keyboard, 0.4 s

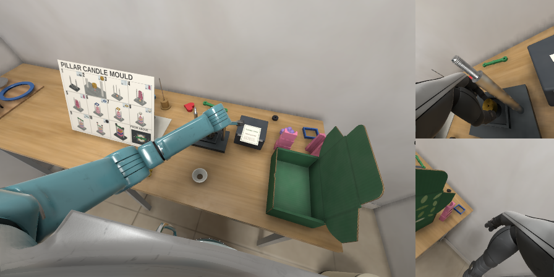R 560 367 199, 0 100 0, 22 0 98, 96, tips 15 -12 123, 21 106 124, 4 106 125. L 9 560 447, 0 100 1, 31 1 -95, 15, tips 15 -26 125, 15 -66 125, 7 -45 63. Base. Head 12 54. Camera 616, 0 81 59, 100 0 0

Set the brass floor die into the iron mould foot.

L> a1 f5 s1 l1 x14
